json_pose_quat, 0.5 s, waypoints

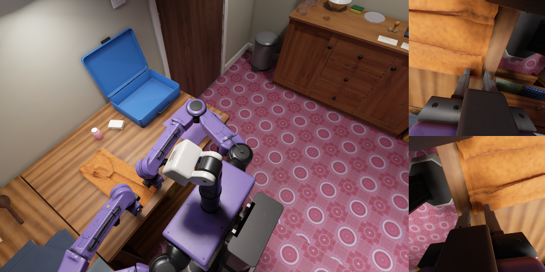R 373 -1 37, 7 -1 -100, 100 1 7, 34. L 372 142 36, 6 0 -100, -100 -1 -6, 31. Base. Camera -84 196 1085, 33 -45 -83, -83 -56 -3
{"right": {"position": [0.373, -0.001, 0.037], "rotation": [0.026, 0.703, 0.710, 0.022], "gripper": 0.034}, "left": {"position": [0.372, 0.142, 0.036], "rotation": [0.022, -0.711, 0.703, -0.022], "gripper": 0.031}, "base": [0.000, 0.000, 0.000]}

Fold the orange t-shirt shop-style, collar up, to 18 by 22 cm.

{"right": {"position": [0.372, -0.001, 0.019]}, "left": {"position": [0.372, 0.142, 0.019], "rotation": [0.023, -0.711, 0.703, -0.023]}}
